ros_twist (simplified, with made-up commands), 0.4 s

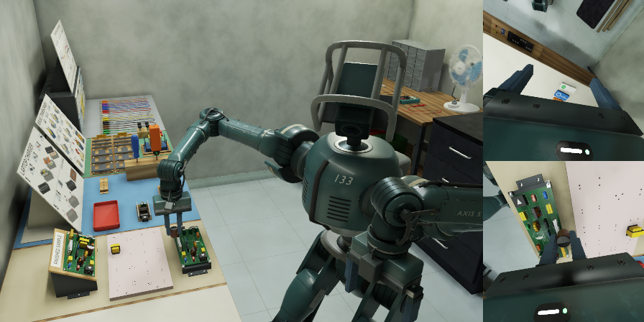R 409 -348 88, 1 1 -100, 96 -29 1, 24. L 350 366 317, 0 0 -100, 0 100 0, 110. Base. Camera 869 710 865, -51 -75 -43, -83 56 0

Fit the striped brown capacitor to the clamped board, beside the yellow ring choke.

right_twist: {linear: {x: -0.152, y: 0.024, z: -0.039}, angular: {x: 0.00, y: 0.00, z: 0.00}}
right_gripper: {position: 0.015}
left_twist: {linear: {x: 0.000, y: 0.000, z: 0.000}, angular: {x: 0.00, y: 0.00, z: 0.00}}
left_gripper: {position: 0.110}
cmd_vel: {linear: {x: 0.000, y: 0.000}, angular: {z: 0.000}}
